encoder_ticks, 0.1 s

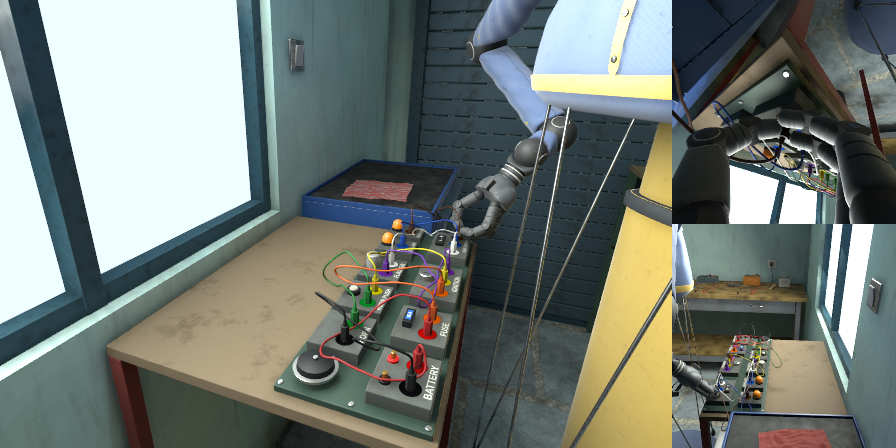R joints -26 71 -81 132 69 -27 -76, 164 -372 53, 62 3 -78, -28 94 -19, 2, tips 0 -14 160, 15 2 158, -15 18 162. Torso joints 930. Base. Camera 600 580 453, -10 -93 -36, -99 10 1
1750,2855,1122,3553,2830,1741,1178,2,0,-14,160,15,2,158,-15,18,162,930,0,0,2048

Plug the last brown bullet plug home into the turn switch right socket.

1789,2906,1130,3601,2712,1622,1259,20,0,-22,159,15,18,160,-15,24,161,930,0,0,2048
